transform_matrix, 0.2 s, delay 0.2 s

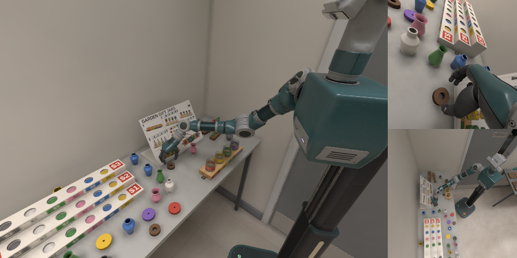R 621 -229 59, 0 1 -100, 77 64 1, 53, tips 15 13 125, 24 81 126, 6 80 125, -10 40 66, -22 39 60. Base. Camera 349 553 780, 15 -84 -53, -98 -19 3
matrix: -0.641 0.768 -0.002 0.621 0.768 0.641 0.011 -0.229 0.009 0.006 -1.000 0.059; gripper: 0.053; thumb: 0.015 0.013 0.125; index: 0.024 0.081 0.126; middle: 0.006 0.080 0.125; ring: -0.010 0.040 0.066; little: -0.022 0.039 0.060
base: 0.000 0.000 0.000

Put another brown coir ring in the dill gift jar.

matrix: -0.639 0.769 0.002 0.621 0.769 0.639 0.010 -0.229 0.007 0.008 -1.000 0.055; index: 0.024 0.082 0.126; little: -0.022 0.039 0.059
